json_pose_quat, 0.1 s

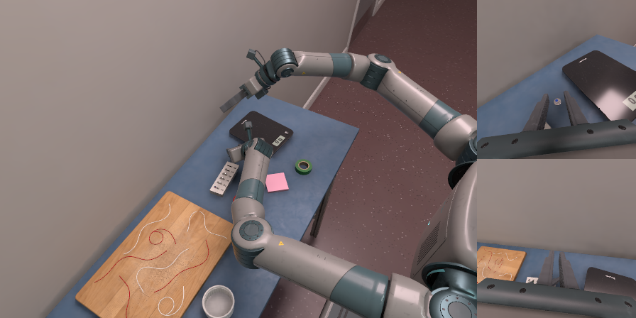R 841 -161 231, 63 35 -69, 12 -93 -36, 13. L 806 -155 38, 61 -40 -68, -55 -84 0, 38. Base. Camera 309 614 1049, 35 -55 -76, -86 -51 -2
{"right": {"position": [0.841, -0.161, 0.231], "rotation": [0.191, -0.920, 0.007, -0.342], "gripper": 0.013}, "left": {"position": [0.806, -0.155, 0.038], "rotation": [0.114, 0.879, -0.264, 0.381], "gripper": 0.038}, "base": [0.000, 0.000, 0.000]}

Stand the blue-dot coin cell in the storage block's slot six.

{"left": {"position": [0.806, -0.156, 0.035]}}
